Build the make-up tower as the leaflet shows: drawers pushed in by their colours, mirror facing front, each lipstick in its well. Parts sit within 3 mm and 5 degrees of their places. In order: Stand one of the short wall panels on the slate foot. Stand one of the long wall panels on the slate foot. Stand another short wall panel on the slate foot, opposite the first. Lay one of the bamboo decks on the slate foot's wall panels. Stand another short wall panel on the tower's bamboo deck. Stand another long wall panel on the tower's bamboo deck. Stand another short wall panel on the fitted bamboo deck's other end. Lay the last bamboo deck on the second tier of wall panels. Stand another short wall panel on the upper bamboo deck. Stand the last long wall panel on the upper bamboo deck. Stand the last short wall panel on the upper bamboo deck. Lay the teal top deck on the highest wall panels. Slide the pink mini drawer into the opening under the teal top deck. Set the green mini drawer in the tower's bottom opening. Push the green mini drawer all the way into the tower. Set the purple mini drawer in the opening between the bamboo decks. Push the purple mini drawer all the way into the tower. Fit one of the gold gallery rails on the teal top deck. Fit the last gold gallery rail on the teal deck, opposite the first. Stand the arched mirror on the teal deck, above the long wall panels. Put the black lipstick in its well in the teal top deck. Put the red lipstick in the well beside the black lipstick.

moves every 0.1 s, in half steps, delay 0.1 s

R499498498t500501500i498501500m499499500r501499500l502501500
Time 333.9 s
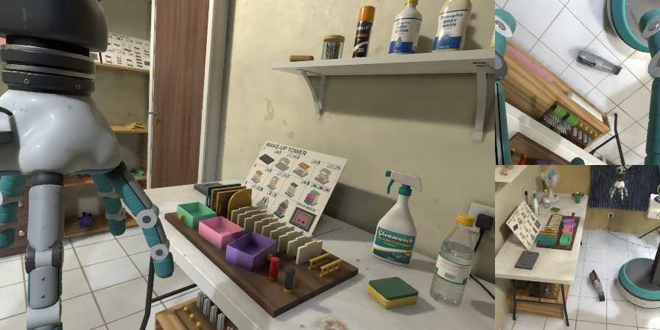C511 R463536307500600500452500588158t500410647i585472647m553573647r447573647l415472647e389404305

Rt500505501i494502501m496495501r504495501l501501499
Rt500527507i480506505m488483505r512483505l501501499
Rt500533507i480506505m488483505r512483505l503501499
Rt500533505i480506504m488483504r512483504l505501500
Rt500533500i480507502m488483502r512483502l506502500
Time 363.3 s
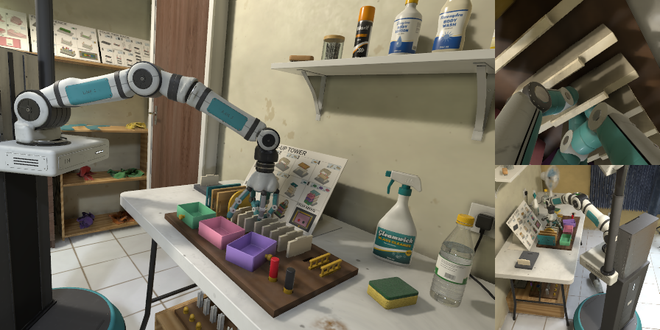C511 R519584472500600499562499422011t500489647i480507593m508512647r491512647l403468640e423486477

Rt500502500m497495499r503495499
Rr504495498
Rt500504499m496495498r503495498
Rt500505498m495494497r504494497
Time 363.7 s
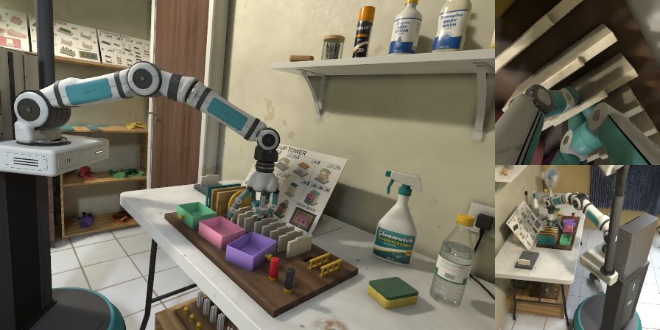C511 R519584472500600499562499422008t500488648i480507593m507509648r493510647l403468640e423486477

Rt500507497
Rt500507495m496495497
Rt500508494
hold
R497496500
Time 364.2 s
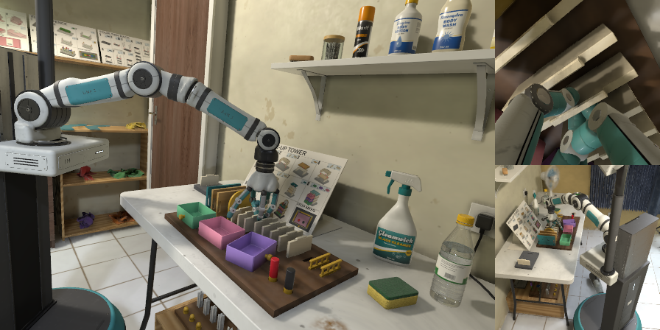C511 R519584472500600499562499422006t500489647i480507593m507509648r493509647l403468640e423486477

R497482500
R499466498
R495444494500496497500
R489428491500488494500
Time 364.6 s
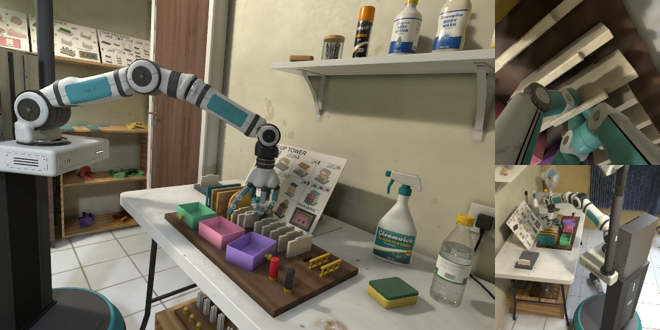C511 R519580472501600498562498422006t500489646i480507593m507509648r493509647l403468640e423484477

R479416503500480494500
R467414523500474494500
R458414549499466496500
R449416573499458496500
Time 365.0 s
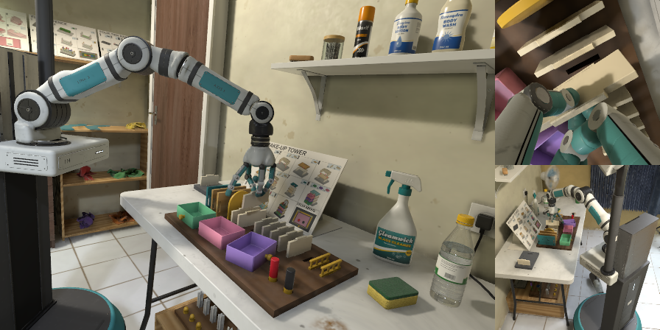C511 R514562475506600499574495433006t500489646i480507593m507509648r493509648l403468640e415469477

R445426589499454498500
R446438599499454498500
R448454605500454497500
R448464611500454497500
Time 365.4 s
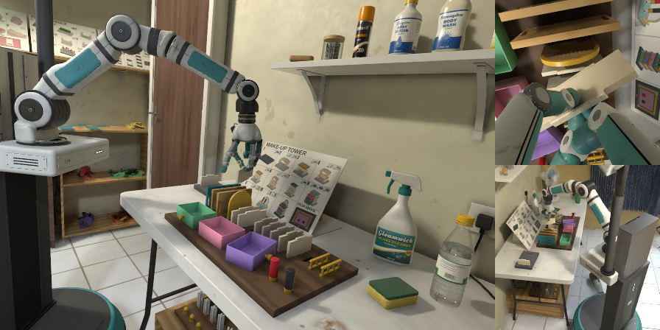C511 R503548495509600500592492462006t500489646i480507593m507509648r493509648l403468640e403454485

R452476615499454498500
R454486619499454498500
R457500619499454498500
R460510619500454500500
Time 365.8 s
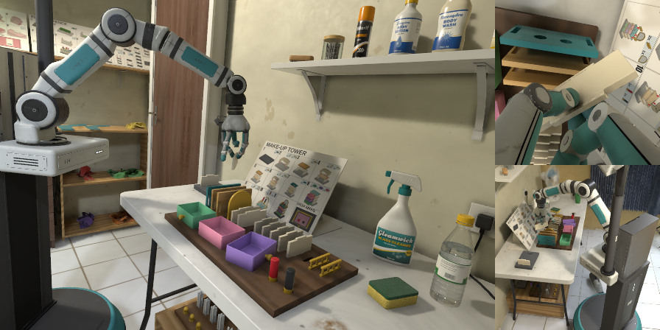C511 R493544521510599502599490496006t500489646i480507593m507509648r493509648l403468640e394448493

R464522618500456500500
R469534617500456500500
R473546613500458500500
R478556609498462501500
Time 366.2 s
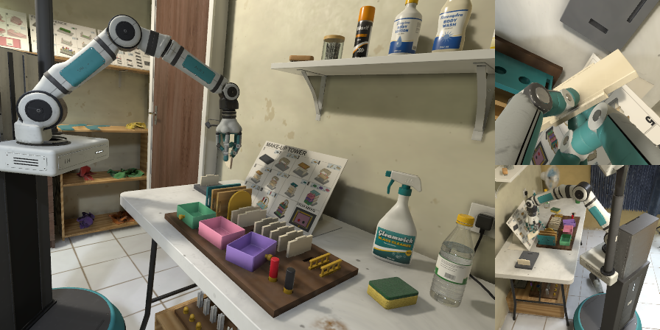C511 R486550547509599504595490530006t500489646i480507593m507509648r493509648l403468640e393450503

R484570604498464501500
R489578594498468501500
R496580578498474501500
R501576560501480502500
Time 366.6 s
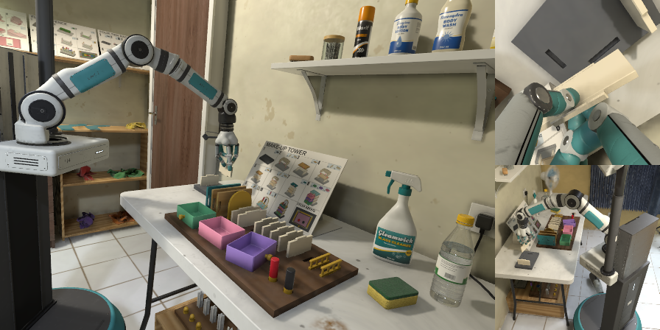C511 R483566569507600503584493553006t500489646i480507593m507509648r493509648l403468640e399461516

R501562538501486502500
R501542520500492500500
R499520508
hold
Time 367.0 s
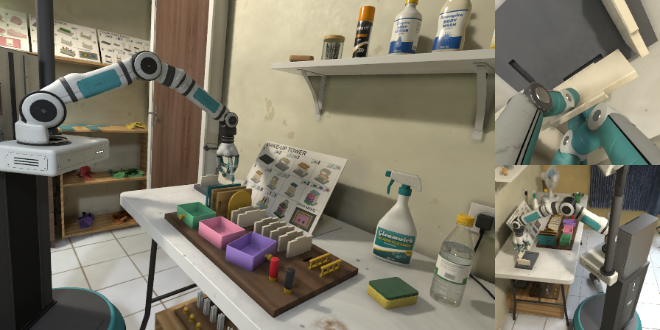C511 R484579577505600503579494561006t500489646i480507593m507509648r493509648l403468640e404472523

R499496498502500499500
hold
R499498498502500499500
R493506504505500493500
